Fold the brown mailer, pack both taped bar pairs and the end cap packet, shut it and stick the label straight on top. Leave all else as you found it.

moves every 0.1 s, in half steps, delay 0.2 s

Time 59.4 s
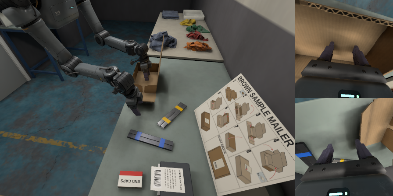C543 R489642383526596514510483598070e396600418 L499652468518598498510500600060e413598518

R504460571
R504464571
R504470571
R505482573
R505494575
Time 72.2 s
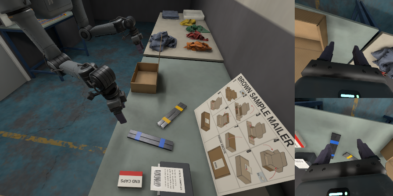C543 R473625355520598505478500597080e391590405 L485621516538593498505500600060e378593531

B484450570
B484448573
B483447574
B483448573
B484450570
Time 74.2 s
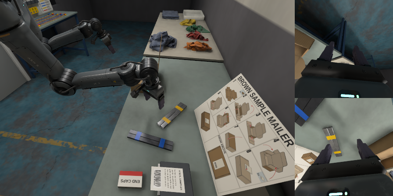C543 R509625375514598515427500568080e413590370 L429621514532593520448500585060e331593467

R534522505
R570546510
R586552513
R581552511
R576552511
R570546510
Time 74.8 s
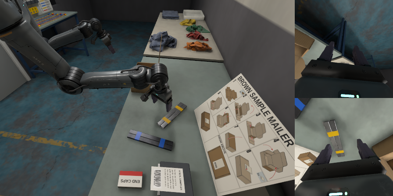C543 R521633377514598515427500568080e423587369 L429621514532593520448500585060e331593467

R548528506
R521512503
hold
hold
hold
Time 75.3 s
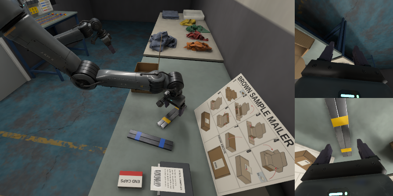C543 R536642379514598515427500568080e438579368 L429621514532593520448500585060e331593467

hold
R501522502
R500542503
R500542503
R501532502
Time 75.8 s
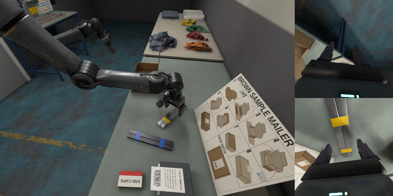C543 R536645379514598515427500568080e439579368 L429621514532593520448500585060e331593467

R500518500
hold
R500500500
R500498500500502500460
R502498499500502500460
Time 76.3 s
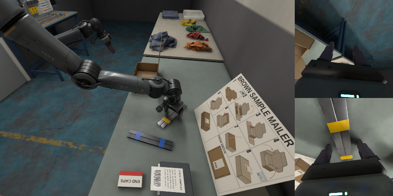C543 R536652379514598515427500568080e440579367 L429621514532593520448500585060e331593467

R500500500500500500460
hold
hold
hold
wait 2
R500500500500500500460
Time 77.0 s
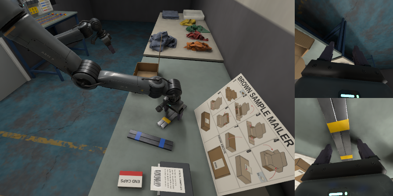C543 R536652379514598515427500568080e440579367 L429621514532593520448500585060e331593467

R500500500500500500460
R500500500500500500460
R500500500500500500490
R500500500500500500490
R500500500500500500490
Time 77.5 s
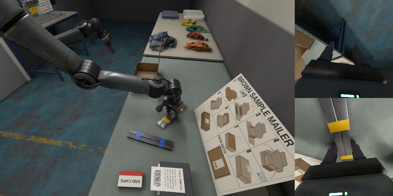C543 R536652379514598515427500568046e440579367 L429621514532593520448500585060e331593467

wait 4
R500454500500498500500
R497410500500496500500
R487394501500492500500
R467400505500486500500
R440422507500484500500
R414448508501484502500
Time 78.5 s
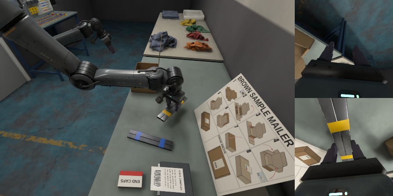C543 R534634379514598516424500565046e436581368 L429621514532593520448500585060e331593467

R397474510501484502500
R393490511500484500500
R393498511498486501500
R394500516498486501500
R399500530501484502500
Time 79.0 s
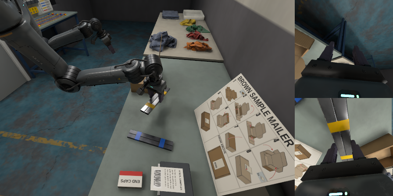C543 R509624382512598518415501553046e417588373 L428621514532593520448500585060e331593467

R409500548501484502500
R436500572500484500500
R464502593500484500500
R490500604501484502500
R508500607501484502500
